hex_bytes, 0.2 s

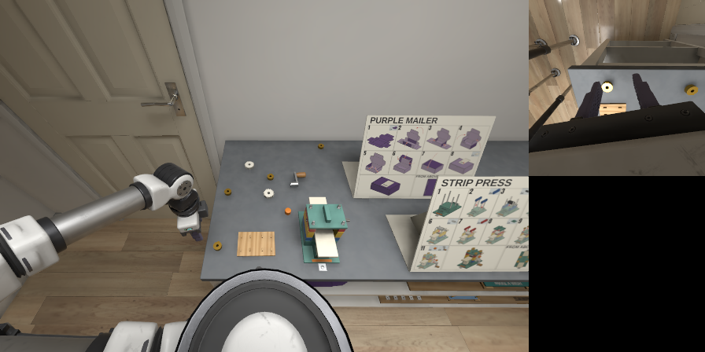R -196 580 284, 0 100 0, -23 0 97, 50. Base. Head 0 50. Camera 670, 0 77 64, 100 0 0

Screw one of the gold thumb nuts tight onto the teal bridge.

8008008008008008008A874C6AE7FC800800
